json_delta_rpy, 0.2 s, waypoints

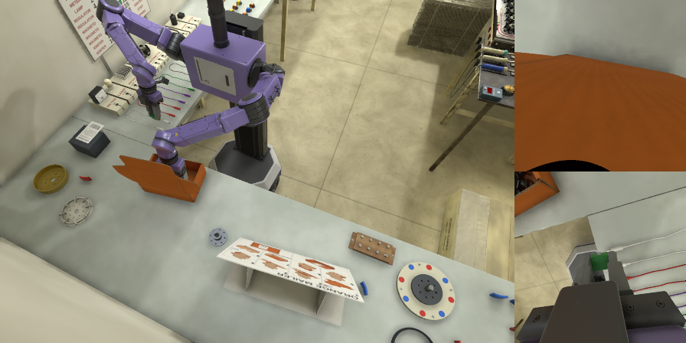R 377 -182 152, 21 -1 -98, -1 -100 0, 25. L 591 76 94, 20 5 -98, 24 -97 0, 71. Base. Camera 930 672 1105, -45 -27 -85, -47 88 -3

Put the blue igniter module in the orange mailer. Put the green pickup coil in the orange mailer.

{"right": {"position": {"x": 0.3, "y": 0.0, "z": 0.0}, "grip": 0.18}, "left": {"position": {"x": 0.3, "y": 0.1, "z": -41.0}, "rotation": {"roll": 0.0, "pitch": 0.0, "yaw": -0.2}, "grip": 0.67}}
